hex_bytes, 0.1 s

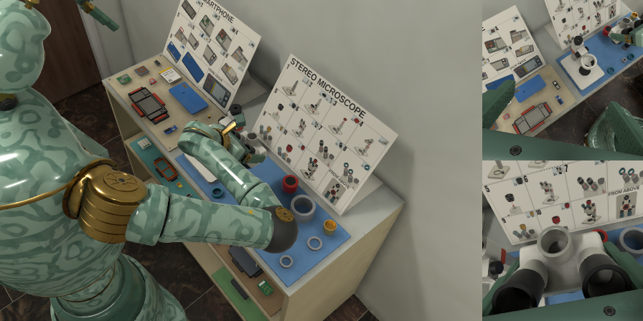R 20 921 748, 58 67 46, 62 0 -79, 94. L -303 642 966, 60 80 4, -12 14 -98, 110. Base. Camera 1139, 0 80 61, 100 0 0

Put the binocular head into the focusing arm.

8106F57BB8008008003DC800800800800800800000800800800
